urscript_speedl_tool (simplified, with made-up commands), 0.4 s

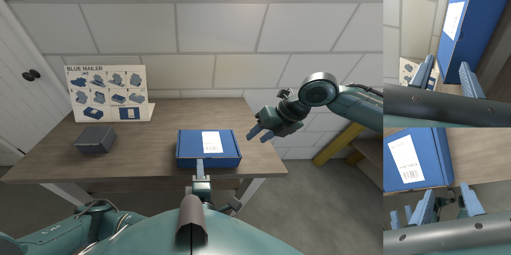R 222 340 314, -27 95 18, 96 27 2, 44. L 27 410 238, 1 21 98, 3 98 -21, 44. Base. Head 0 43. Camera 1350, 0 68 73, 100 0 0

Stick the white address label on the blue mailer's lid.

halt
